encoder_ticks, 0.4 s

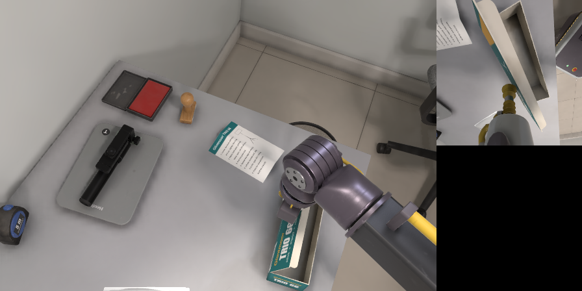R joints 70 90 127 105 0 -89 -110, 296 -669 859, 0 0 -100, -64 77 -1, 40. Torso joints 555. Camera 527 -468 1557, -20 -47 -86, -94 35 2
2843,3069,127,105,2050,1030,798,40,555

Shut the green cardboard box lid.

2858,3037,115,93,2050,1061,783,40,555
